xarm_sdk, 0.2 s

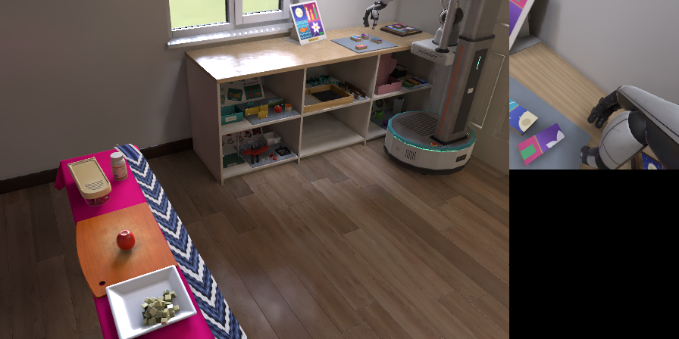R 667 147 83, 0 0 -100, 100 4 0, 50, tips 21 31 177, 34 102 178, 9 102 178, -14 57 94, -30 55 85. Base. Camera -2009 2562 1005, 74 -39 -54, -46 -89 1
arm.set_servo_cartesian([666.8, 146.9, 83.4, 179.9, 0.1, 92.2])
arm.set_gripper_position(311)
arm.move_thumb(21.1, 31.1, 176.5)
arm.move_index(33.9, 102.0, 178.4)
arm.move_middle(9.0, 102.4, 178.1)
arm.move_ring(-14.2, 57.2, 93.8)
arm.move_little(-30.1, 55.5, 84.9)
base.move(0.0, 0.0, 0.0)

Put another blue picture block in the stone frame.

arm.set_servo_cartesian([655.2, 204.3, 78.7, 180.0, -0.2, 91.8])
arm.move_thumb(21.1, 30.5, 176.5)
arm.move_index(33.8, 102.6, 178.4)
arm.move_middle(9.0, 102.5, 178.1)
arm.move_ring(-14.3, 57.2, 93.6)
arm.move_little(-29.7, 55.7, 84.4)
base.move(0.1, 0.0, 0.0)
